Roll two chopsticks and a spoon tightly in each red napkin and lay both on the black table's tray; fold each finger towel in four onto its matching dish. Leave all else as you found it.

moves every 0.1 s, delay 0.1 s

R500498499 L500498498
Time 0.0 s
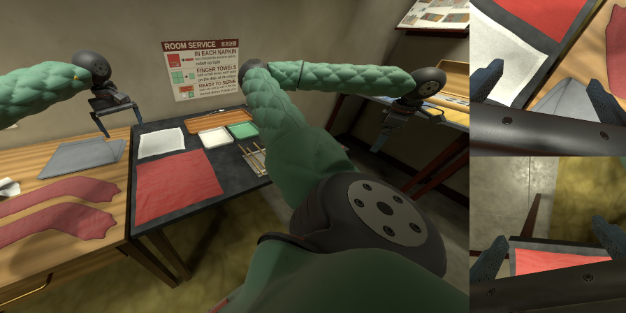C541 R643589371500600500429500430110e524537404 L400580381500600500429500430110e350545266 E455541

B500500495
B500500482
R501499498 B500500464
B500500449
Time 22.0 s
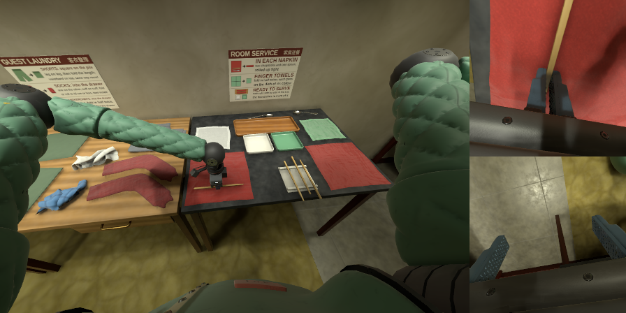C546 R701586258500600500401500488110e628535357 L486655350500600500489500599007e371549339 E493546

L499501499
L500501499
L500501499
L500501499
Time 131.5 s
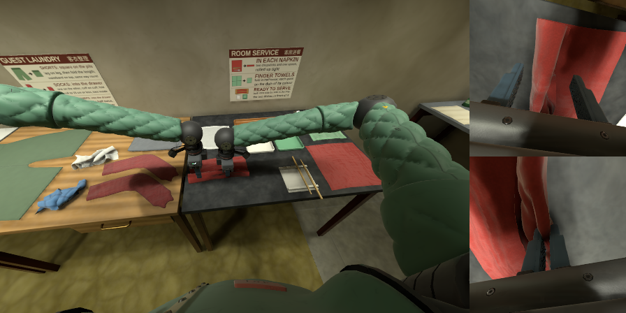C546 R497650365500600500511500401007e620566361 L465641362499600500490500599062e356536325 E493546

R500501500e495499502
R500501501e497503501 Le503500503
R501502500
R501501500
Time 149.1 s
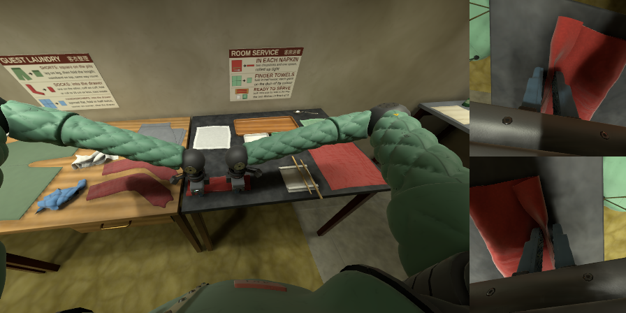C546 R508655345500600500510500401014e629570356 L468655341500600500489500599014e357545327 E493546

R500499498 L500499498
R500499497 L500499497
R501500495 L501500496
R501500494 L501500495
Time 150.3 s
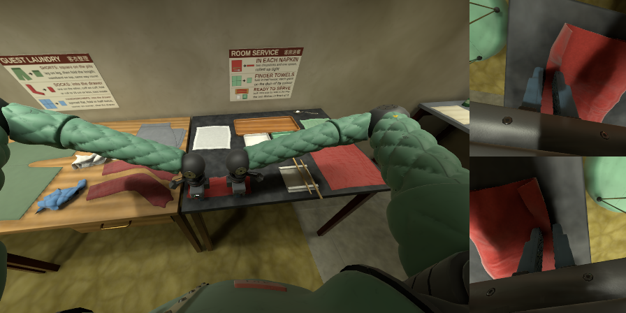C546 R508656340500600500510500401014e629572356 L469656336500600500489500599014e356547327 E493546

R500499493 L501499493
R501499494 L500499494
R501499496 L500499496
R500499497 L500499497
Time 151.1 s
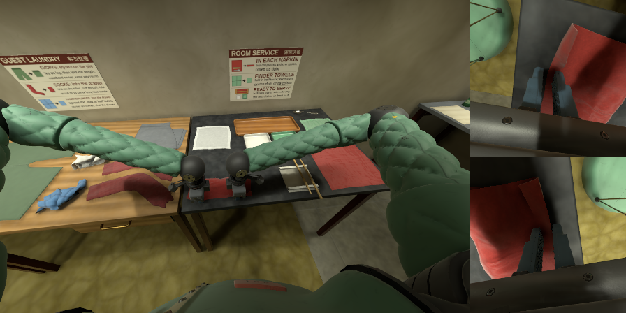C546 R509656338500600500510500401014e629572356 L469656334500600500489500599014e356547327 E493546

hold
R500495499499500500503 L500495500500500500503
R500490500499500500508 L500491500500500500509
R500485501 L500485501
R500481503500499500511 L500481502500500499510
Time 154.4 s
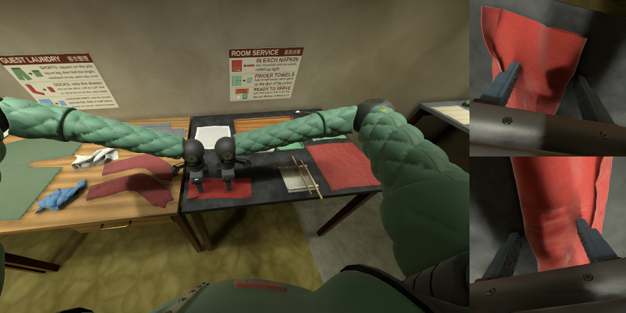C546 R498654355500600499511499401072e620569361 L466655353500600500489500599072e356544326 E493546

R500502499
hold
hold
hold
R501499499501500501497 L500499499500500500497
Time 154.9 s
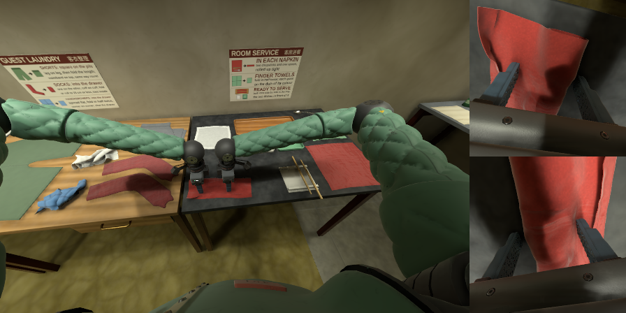C546 R498655355500600499511499401072e620570361 L466656353500600500489500599072e357545326 E493546

hold
R501499499500500500500
R500499499500500500497
R500499499500500500500 L501498499500500500497
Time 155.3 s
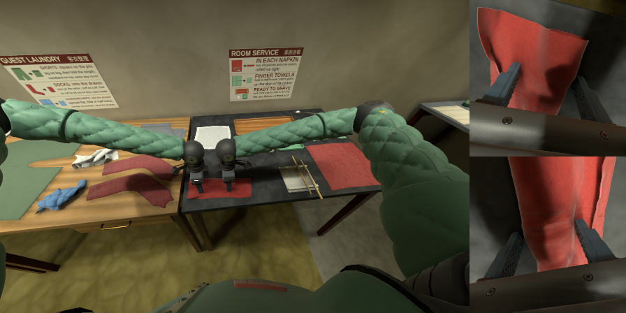C546 R498655355500600500511500401069e620570361 L466656353500600500489500599069e356545326 E493546

R500498499500500500497
L500499499500500500497
R500499499500500500497 L500499499
L500499499500500500497
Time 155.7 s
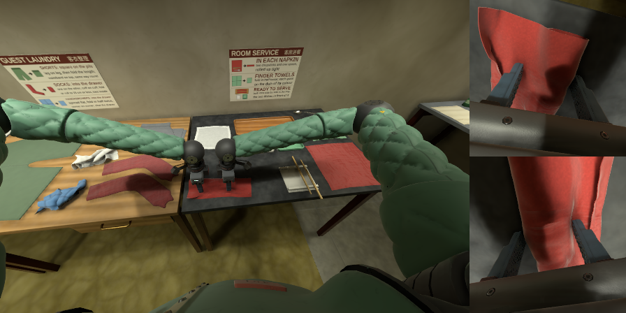C546 R498655355500600500511500401063e620570361 L466656353500600500489500599063e356545326 E493546

R500499499500500500497
L501499499500500500497
R501499499500500500497
R501499499 L500498499500500500497
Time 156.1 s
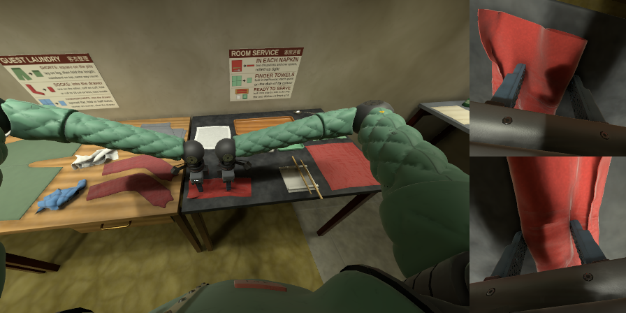C546 R498655355500600500511500401058e620570361 L466656353500600500489500599057e356545326 E493546

R501499499500500500497
R500498499 L500499499500500500497
R500498499500500500497 L501499499
L501499499501500500497
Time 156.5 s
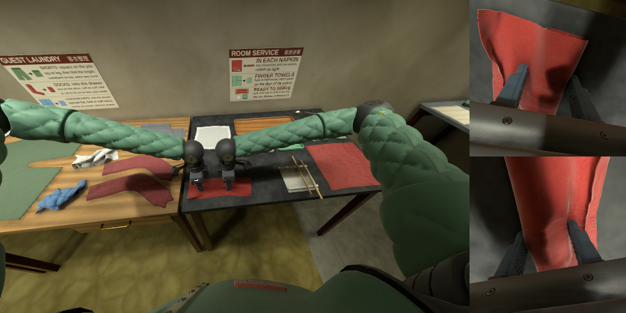C546 R498655355500600500511500401052e620570361 L466656353500600500489500599051e356545326 E493546

R500499499501500500497
L500499499500500500497
R500499499500500500497
L500499500500500500497
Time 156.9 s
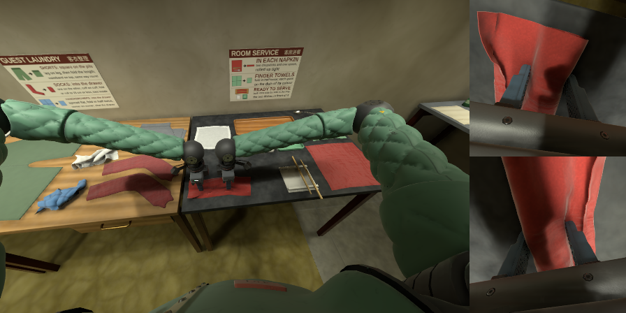C546 R498655355500600500511500401046e620570361 L466656353500600500489500599045e356545326 E493546

R501499499500500500497
R501499499 L501498499500500500497
R501499499500500500497
L501499499500500500497
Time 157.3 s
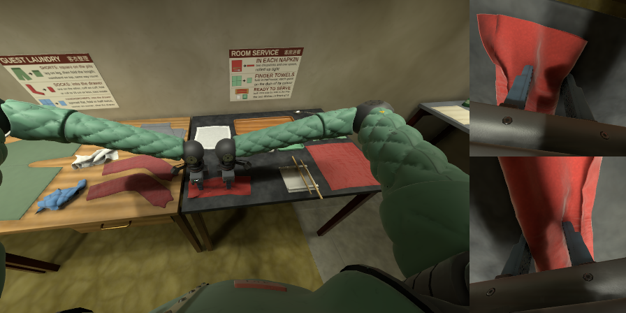C546 R498655355500600500510500401040e620570361 L466656353500600500489500599039e356545326 E493546

R500499499500500500497 L500499499
L500499499500500500497
R500499499500500500497
L501499499500500500497
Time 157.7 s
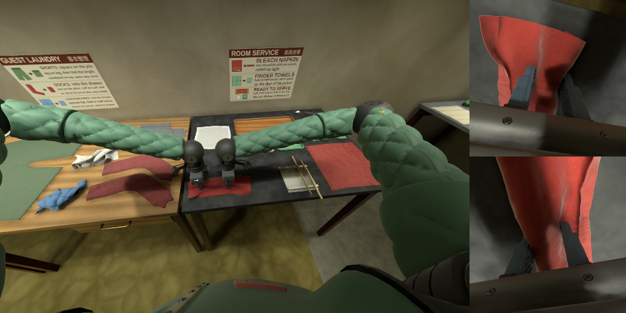C546 R498655355500600500510500401034e620570361 L466656353500600500489500599033e356545326 E493546

R500499499500500500497
L500499499500500501497
R501499499501500500497
L500499499500500500497
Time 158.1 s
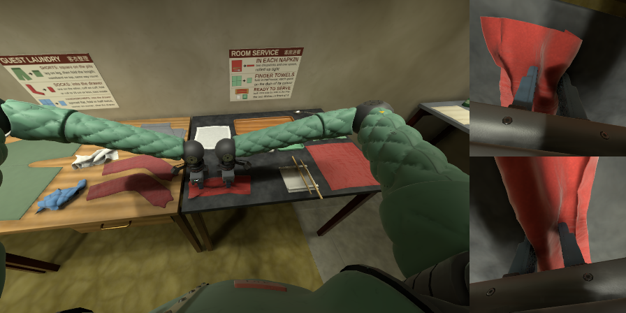C546 R498655355500600499510499401028e620570361 L466656353500600500489500599027e356545326 E493546

R500498499500500500497
L501499499501500500497
R500499499500500500497
L500499499500500500497
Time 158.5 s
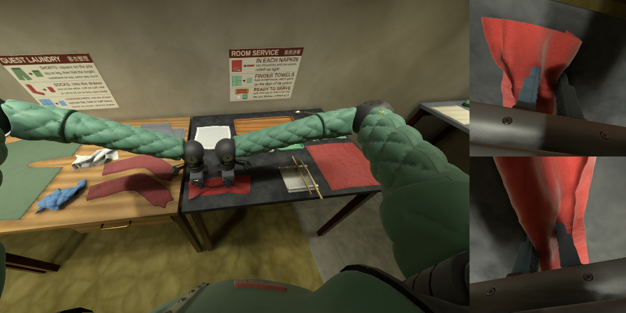C546 R498655355500600500510500401023e620570361 L466656353500600500489500599022e356545326 E493546

R501499499500500500497
hold
R500499500500500500497 L501499500500500500497
hold
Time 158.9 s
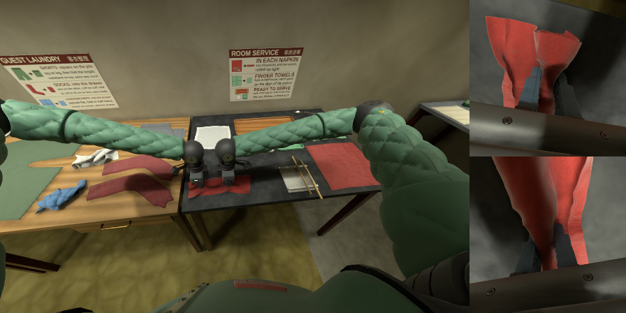C546 R498655355500600500510500401018e620570361 L466656353500600500489500599019e356545326 E493546

L501498499500500500497
R501499498500499500500
L500499500501500500497
hold
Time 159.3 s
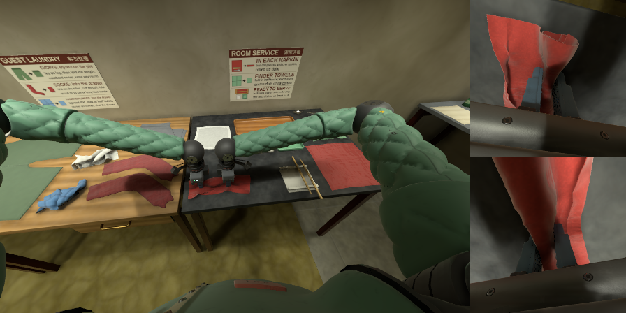C546 R498655355500600500510500401017e620570361 L466656353500600500490500599015e356545326 E493546

R500500499
hold
hold
hold
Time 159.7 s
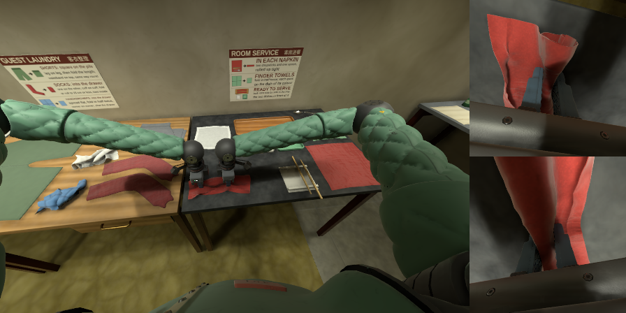C546 R498655355500600500511500401017e620570361 L466655353500600500490500599014e356545326 E493546

hold
hold
hold
hold
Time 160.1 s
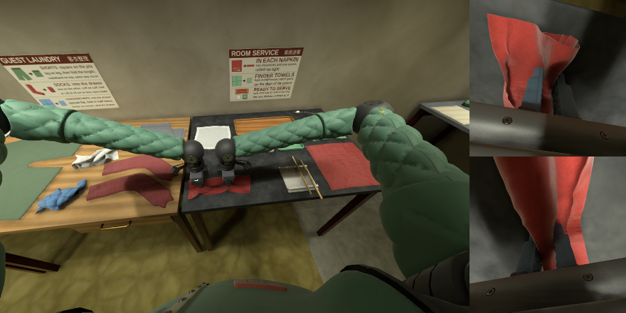C546 R498655355500600500511500401017e620570361 L466655353500600500490500599014e356545326 E493546

hold
hold
hold
R500496499501500500500 L500497500501500501500
R500494500502500500500 L500494500502500501500e502496502
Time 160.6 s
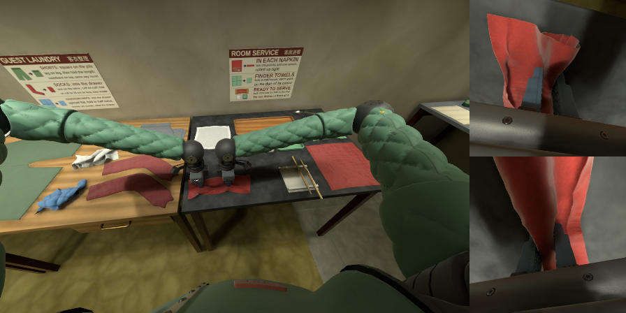C546 R498655355500600500511500401017e620570361 L466655353500600500490500599014e356545326 E493546

R500490501503500501500 L501491501503500500500e501493501
R500487502505500501500 L501488502505500500500e501495500
R500485504507500501500 L500485504507500501500e499494499
R499485507508500501500 L499484507508500501500e500494499
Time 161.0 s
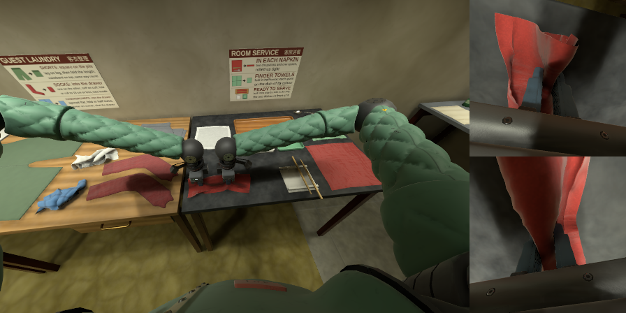C546 R498651356499600506510506401017e621569360 L466652354500600506490494599014e356543326 E493546

R499488511508500501500 L499487511508500501500
R499490515509500501500 L499490515509499501500
R499491517509499501500 L499491517510499501500
R498491517509499501500 L499491517510500501500
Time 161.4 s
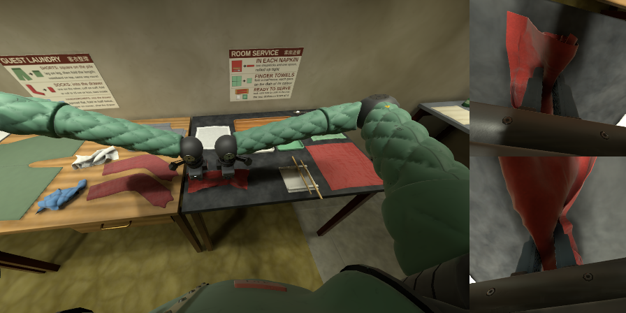C546 R497647361498598518510518402017e621566361 L466648359498598518490482598014e356540325 E493546

R498491516509500501500 L499491516509500501500
R499492515509500501500 L499491516509500501500
R499492514509500501500e497495502 L499491515509500501500e504497503
R499493512508500500500 L499492513508500501500
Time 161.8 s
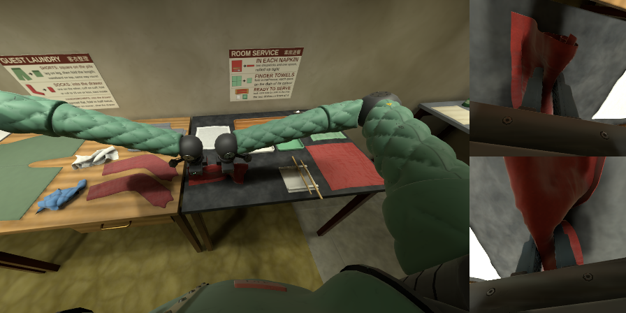C546 R497644368496595530510530405016e621564361 L465644366497595530490470595014e355539325 E493546

R499495509506500500500 L499494509506500501500
R499496506504500500500 L499496506504499500500
R500497503 L500497503
hold
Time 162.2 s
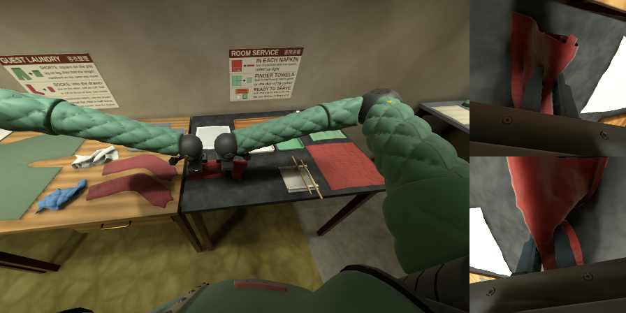C546 R496642372496593537510537408016e620562362 L464642370496593537490462592014e356537325 E493546

hold
hold
hold
hold
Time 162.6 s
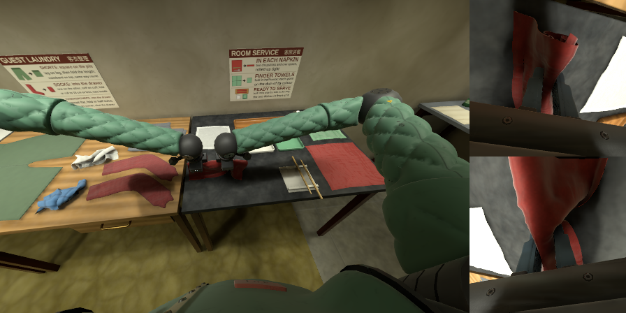C546 R496642372496593537510537408016e620561362 L465642370496593537490462592014e356537325 E493546

R500499497 L501499497
R501499494 L501499495
R501499491 L501498492
R501498489 L501498490
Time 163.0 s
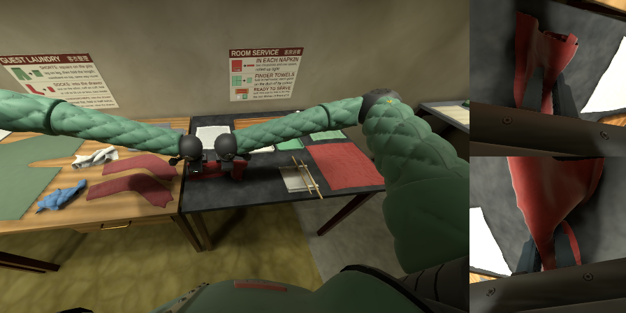C546 R496642371496593537510537408016e620562362 L465642369496593537490462592014e356538325 E493546

R502498487 L502498487
R502498486 L502499486
R502499485 L502499485
R502500485 L502499485
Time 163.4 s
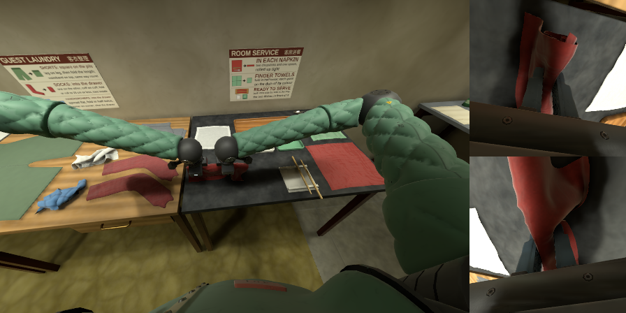C546 R497642366496593537510537408016e620562362 L465642364496593537490462592014e355538324 E493546

R502501485499500500500 L502500486
R502502485498500500500 L502502486498500500500e502502502
R502504485496500500500 L502504485496500500500e501502502
R502506486494500499500 L502506486494500500500e503503503
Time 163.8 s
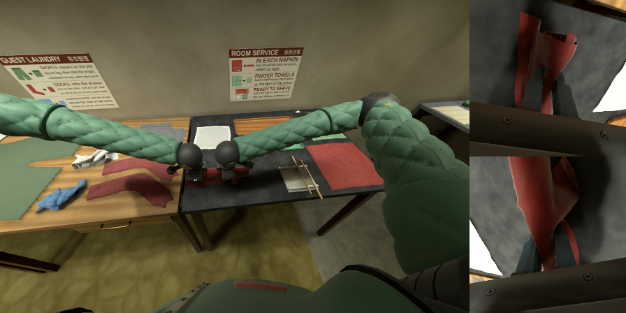C546 R497643360496593535510536407016e620564361 L466643358496593536490464593014e355539324 E493546

R502508486493500499500 L502508486493500499500e502504502
R501508486493500499500 L501508487493500499500e501506501
R502508486492500499500 L501509487493499499497e500508501
R502508487491499499500 L502509487491499499500e501508502
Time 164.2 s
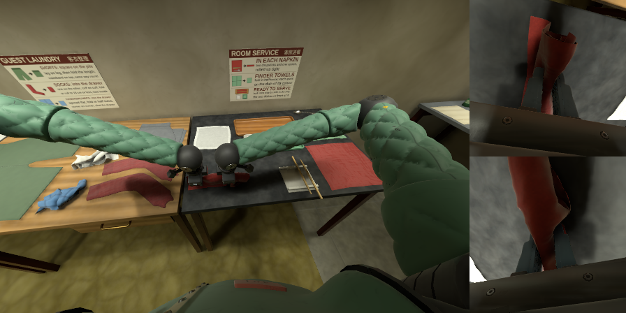C546 R498647355497596526510526404016e620566361 L466647353497596527490473596014e355540325 E493546

R502510487489499499500 L502510487489500499500e503506503
R502510487488500499500 L502509488488500499500
R502509488488500498500e499506500 L502509488488500499500
R501507490489500498500e498503501 L502508490489499499500
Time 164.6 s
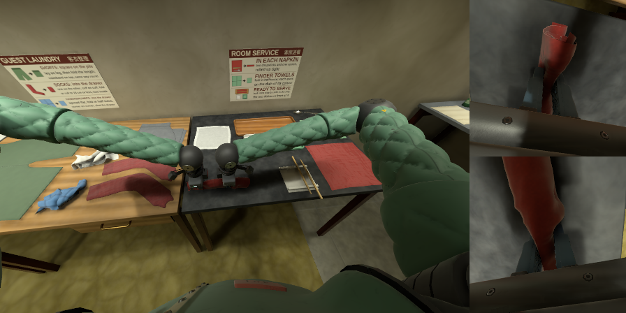C546 R499651350498599511510511401016e621569361 L467651348499599512490488599013e355542325 E493546

R501505492492500499497 L501506492492499499500
R501503494494500500500 L500503495495500499500
R501501496 L500501496497500499500
hold
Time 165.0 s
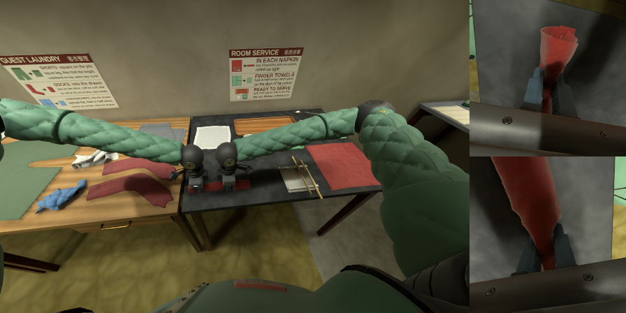C546 R499653348500600500511500401016e621570360 L467654346500600501490499599013e356544326 E493546

hold
hold
hold
hold
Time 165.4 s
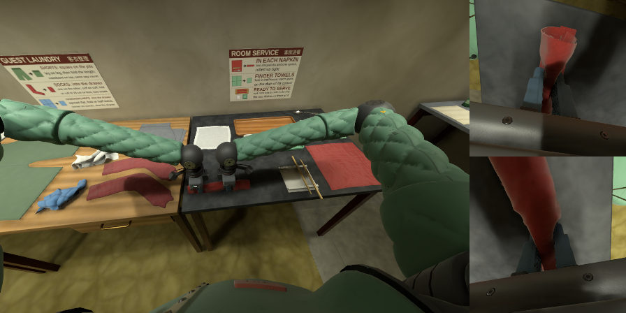C546 R499653348500600500511500401016e621570361 L467654345500600500489500599013e355544326 E493546

hold
hold
hold
hold
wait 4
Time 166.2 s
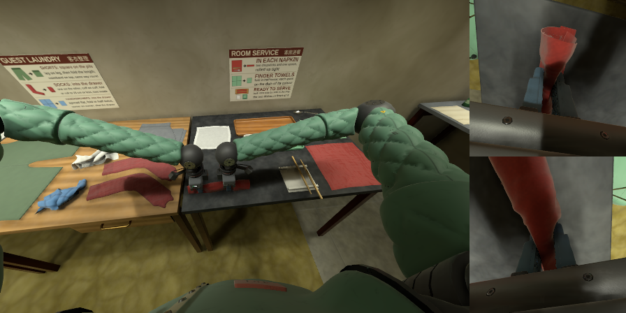C546 R499653348500600500511500401016e621570360 L467654345500600500489500599013e355544325 E493546

hold
hold
L501498500
R500496500501500500500 L501495501501500501500
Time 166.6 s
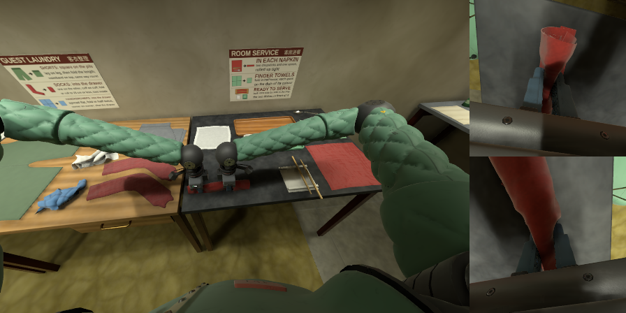C546 R499653348500600500511500401016e621570361 L467654345500600500489500599013e355544326 E493546

R500491502502500500500 L500490503502500501500
R500483504503500500500 L500483505503500500500
R500477506504500500500 L500476507504500500500
R499472509505499501500 L499472510505500501500e500484498
